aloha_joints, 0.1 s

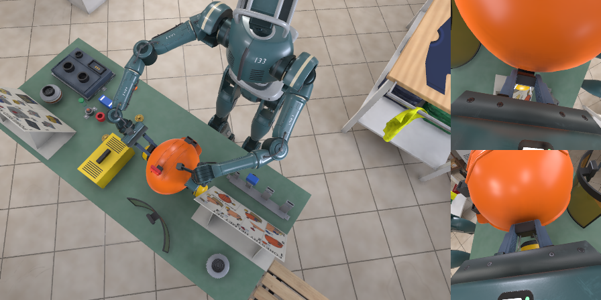R joints 79 32 -92 49 -36 70 -91, 599 -144 215, -2 81 -58, 100 2 -1, 35. L joints 72 16 -60 57 -104 91 -54, 597 90 219, -1 -29 -96, -100 -1 1, 35. Torso joints 462. Base. Camera 848 356 1466, -33 -18 -93, -59 81 5
[1.261, 0.284, -1.047, 0.996, -1.817, 1.592, -0.946, 0.32, 1.371, 0.566, -1.607, 0.851, -0.624, 1.229, -1.586, 0.32, 0.462, 0.000, 0.000, 0.000]

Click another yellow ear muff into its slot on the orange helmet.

[1.258, 0.291, -1.044, 1.006, -1.817, 1.586, -0.945, 0.53, 1.373, 0.560, -1.610, 0.840, -0.627, 1.236, -1.583, 0.53, 0.462, 0.000, 0.000, 0.000]
